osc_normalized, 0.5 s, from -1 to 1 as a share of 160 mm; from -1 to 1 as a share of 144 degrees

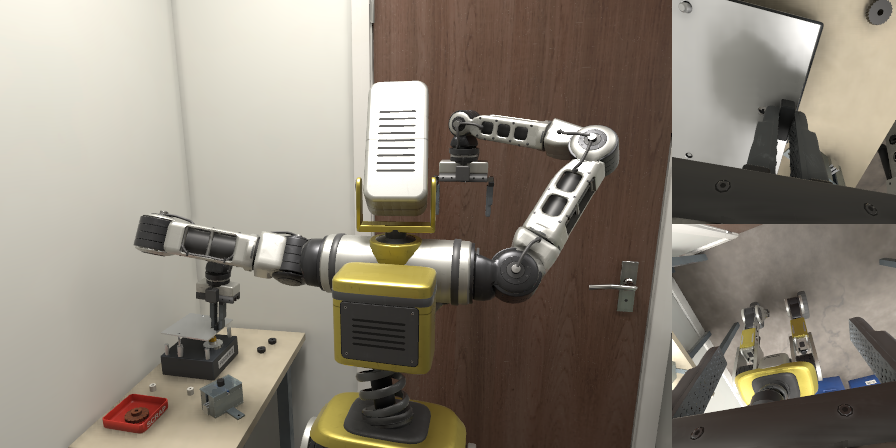R 322 -113 465, 0 0 -100, 0 -100 0, 110. L 233 538 136, -5 6 -100, 5 -100 -7, 11. Base. Camera -868 -159 707, 93 29 -23, 29 -96 -2

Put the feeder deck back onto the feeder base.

[0.000, 0.000, 0.000, 0.000, 0.000, 0.000, -1.00, 0.001, -0.006, -0.027, 0.000, 0.000, 0.000, 0.99, 0.000, 0.000, 0.000]
